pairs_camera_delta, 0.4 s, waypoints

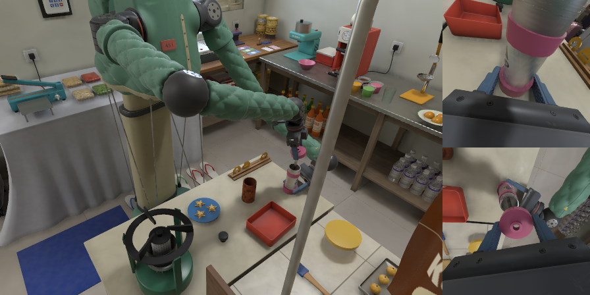R 316 15 1246, 25 75 61, 39 -65 65, 63. L 313 176 1363, -84 54 -9, -43 -55 72, 62. Camera 956, 2 -81 -59

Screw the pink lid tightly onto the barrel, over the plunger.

R: position x=+0 y=+7 z=+5 rotation rx=+0.3 ry=+0.3 rz=-0.2 grip=-10 | L: position x=+0 y=+0 z=+0 rotation rx=-0.4 ry=+0.2 rz=-0.4 grip=-10
